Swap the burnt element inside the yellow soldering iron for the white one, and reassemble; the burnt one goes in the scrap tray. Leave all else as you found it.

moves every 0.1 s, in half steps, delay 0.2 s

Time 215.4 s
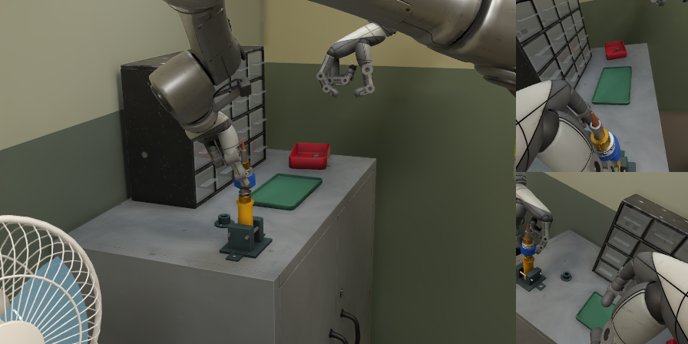C517 R542554554495597477403500523016t516528622i518574624m507547580r489543571e632517621 L492581508539592504508500400019t515474634i516427635m507451568r489453560e489486411

L504520498t495477494
L502514499t495477494
L502506499t495477493i504523492
Lt494482495i503518495m500500499
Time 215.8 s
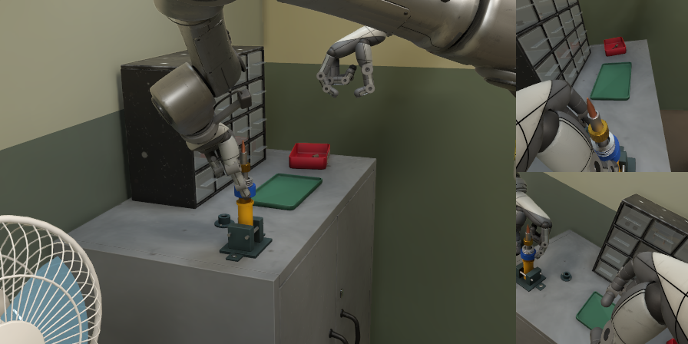C517 R542554554495597477403500523016t516528622i518574624m507547580r489543571e632517621 L492586508539592504508500400019t515474634i517427635m507451568r489453560e488489412

Lt494484496i502515496
Lt496489498i500509498
L504500500500506500500t496488498
L503502501500522500500t496488498e489532510
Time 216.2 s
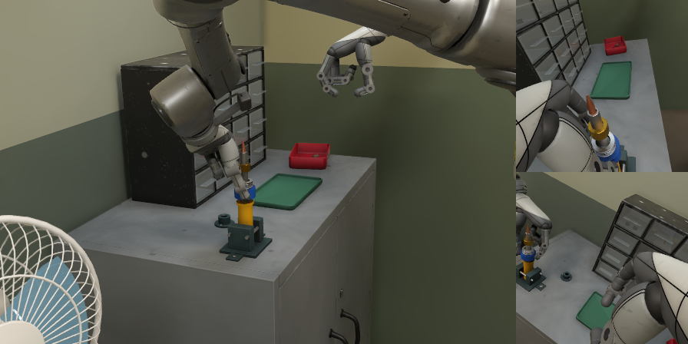C517 R542554554495597477403500523016t516528622i518574624m507547580r489543571e632517621 L492586508539592504509500400020t514475634i518427635m507451567r489453560e488489412

L501504502500544500500t496487497i501510497
L502504504500566500500t497484496i502513496
L503504505500584500500t497482496i502515496e478570569
L505502506500602500500t497480495i502518495
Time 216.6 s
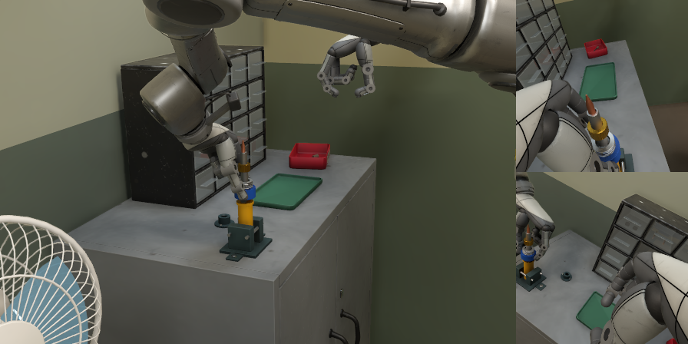C517 R543554554494597477403500523016t516528622i518574624m507547580r489543571e632517621 L492586508539592494486500401020t514475634i517426635m507451567r489453560e486494413

L508502507500612500500t498479494i502520494e490554625
L509502505499616498500t498477493i502523493e501542635
L510502502499618498500t498477493e511534633
L512502501500616500500t498477493e518522620
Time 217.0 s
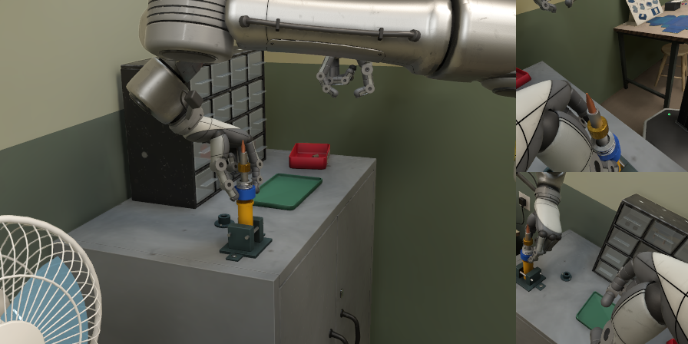C517 R542554554495597477403500523016t516528622i518574624m507547580r489543571e632517621 L492586508521592467415500447019t515474634i517426635m507451567r489453560e483508438

L511502499500616500500t498477494e523512607
L510502497498618501500t498477494e524508586
L509502496499618503500t498477494e527476578
L508502494499616503500t498477494e532442571
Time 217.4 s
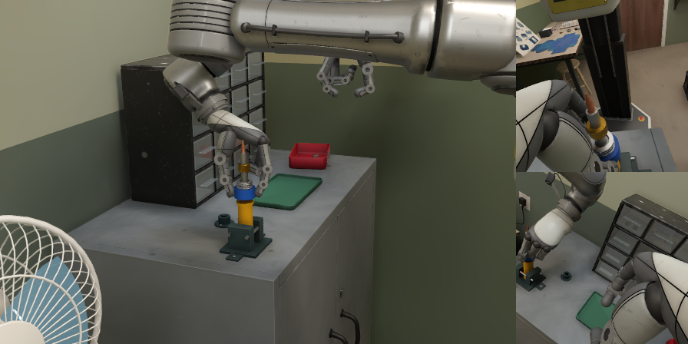C517 R542554554495597477403500523016t516528622i518574624m507547580r489543571e632517621 L492586508489592463405500530019t515474634i516427635m507451567r489453560e486510458

L505502493498616501500t498476493e533430555
L503502492500616500500t498477494e520452528
L503502492500618500500t498477494e507468501
L500502491500616500500t498477493
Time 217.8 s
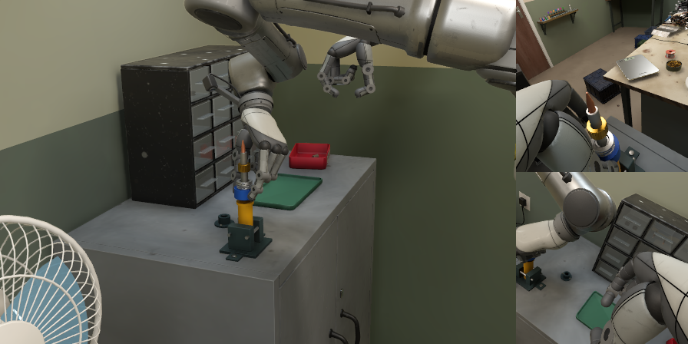C517 R543554554494597476403500523016t516528622i518574624m507547580r489543571e632517621 L492586508464592485460500592019t515474634i516427635m507451567r489453560e492498468

L499502489500612500500t498477493
L498502492500602500500t497477494e487486455
L499502494500584500500t497477494i504522493e490484456
L499498494500564500500t497477493
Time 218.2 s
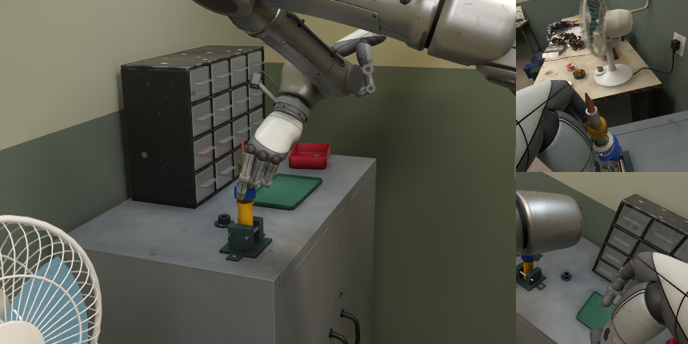C517 R543554554494597476403500523016t516528622i518574624m507547580r489543571e632517621 L492586508463592512531500595019t515474634i516427635m507451567r489453560e491494463

L500498496500544500500t497477493
L499498498500522500500t497477493
Lt497477493
L502498499t497477493
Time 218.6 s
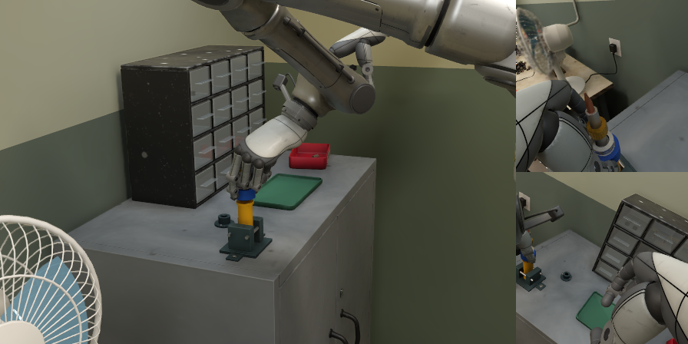C517 R542554554495597476403500523016t516528622i518574624m507547580r489543571e632517621 L492586508472592526568500573019t515474634i517427635m507451567r489453560e489491453

Lt497477493
Lt497477494
Lt497477494
L501498497t497477494
L499500498t497477493
Lt497477493
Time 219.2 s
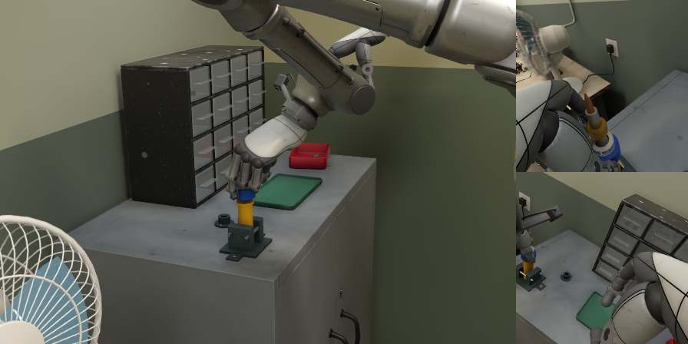C517 R542554554495597477403500523016t516528622i518574624m507547580r489543571e632517621 L492586508472592526568500573019t515474634i517427635m507451567r489453560e489491453

Lt498476493
Lt497477493
Lt498480495i503519495
L501498497t499492498i501508498
L503496496t500501500i499500500
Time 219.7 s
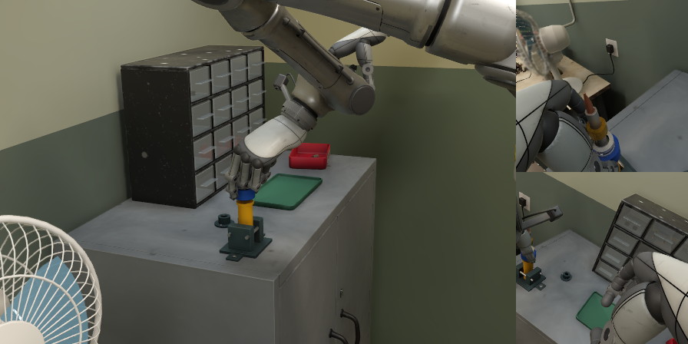C517 R542554554495597477403500523016t516528622i518574624m507547580r489543571e632517621 L492586508472592526568500573019t515474634i517427635m507451567r489453560e489491453

L504496498502486499500i499500500
L504496500500466500500i500499500
L504498503500442500500t500500499
L504498505500422500500t500502500i501498500
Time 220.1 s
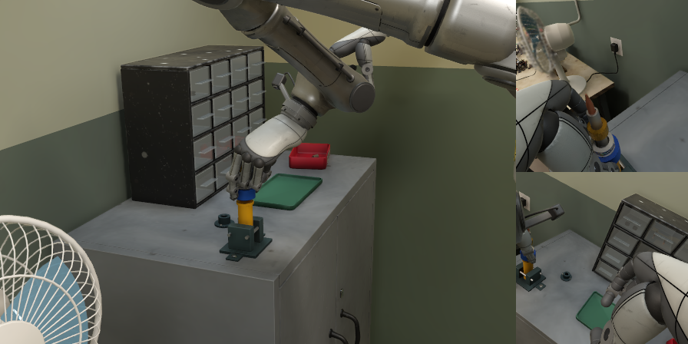C517 R542554554495597477403500523016t516528622i518574624m507547580r489543571e632517621 L492586508470592524562499578022t514476634i516425635m507451567r489453560e489491454

L503498505498404501500t499503500i500497500
L503498505498390501500t500502500
L501500506500384500500m500500501r500501501
L498500505499382498500m500501506r500502505e502530523
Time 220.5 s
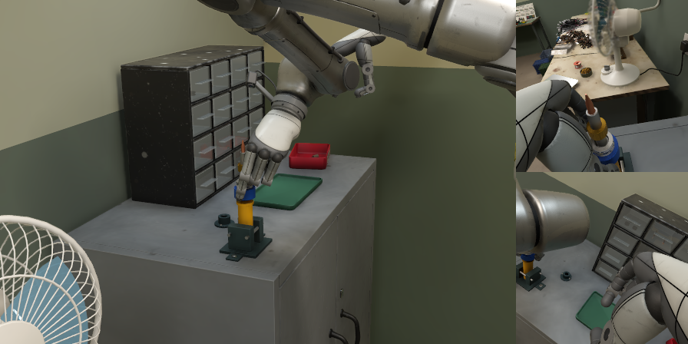C517 R543554554495597477403500523016t516528622i518574624m507547580r489543571e632517621 L492586508461592498494500600026t514478634i517422635m507451567r489453560e492495466

L497500504499382498500r500503507
L495498503500382500500m500500506r500502507e490526489
L493500499500382500500i500499500m499500506r500501505
L490500498500382500500m499501506r500500504e479518452
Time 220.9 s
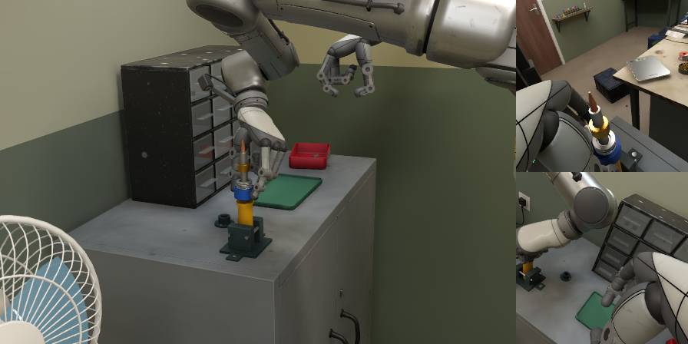C517 R542554554495597476403500523016t516528622i518574624m507547580r489543571e632517621 L492586509477592468419500559026t514478634i517421635m507452573r489456567e491500467

L489500496500382500500t500500501i499499500m500501505e476510432
L491500495502382499500m500500502e468520398
L491498491502382499500m500500501e466530370
L490500489500380500500e477524351
